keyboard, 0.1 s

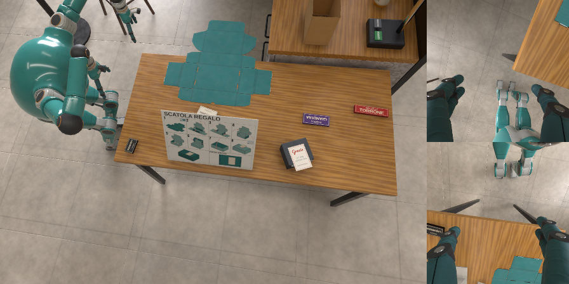R -637 1185 744, 0 100 0, -5 0 100, 126, tips 0 -75 146, 12 74 147, -12 74 147. L -544 1242 1102, 3 100 -3, 14 -3 -99, 117, tips 0 68 146, 12 -66 147, -12 -66 147. Base. Camera 1364, -8 94 33, 100 8 0

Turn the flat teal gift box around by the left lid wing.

L> d9 s1 k1 q3 l1 x17 thumb 0 -2 0 index 0 4 0 middle 0 4 0
